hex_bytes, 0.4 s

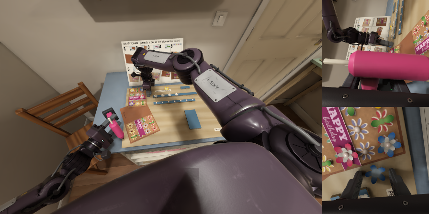R -83 575 530, 1 100 0, 10 0 100, 50. L -213 458 242, 42 11 90, 11 98 -17, 47. Base. Head -23 55. Camera 599, 0 82 57, 100 0 0

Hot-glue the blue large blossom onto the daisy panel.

8058027FC8027F987FADB800800800800800800943800800800800800
